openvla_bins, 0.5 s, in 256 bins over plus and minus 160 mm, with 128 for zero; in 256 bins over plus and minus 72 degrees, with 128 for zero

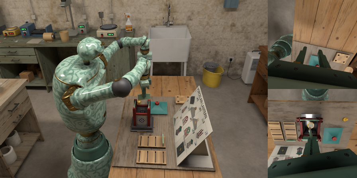R 63 37 1388, 4 85 53, -15 -51 84, 3. L 86 -173 1729, 4 84 54, 100 2 -10, 39. Base. Camera 1839, -4 -85 -53

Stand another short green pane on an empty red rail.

121 123 153 129 146 139 0 128 128 128 128 128 128 90 128 128 128
